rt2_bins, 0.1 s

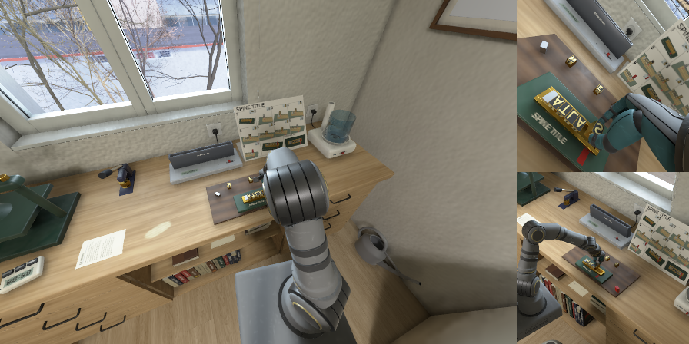R 483 16 87, -21 -3 -98, 97 13 -21, 9, tips 12 23 104, 13 52 106, 5 37 53. Camera 18 143 683, 68 -14 -72, -20 -98 0

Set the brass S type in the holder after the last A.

0 128 128 128 128 128 128 255 128 128 128 128 128 128 128 128 128
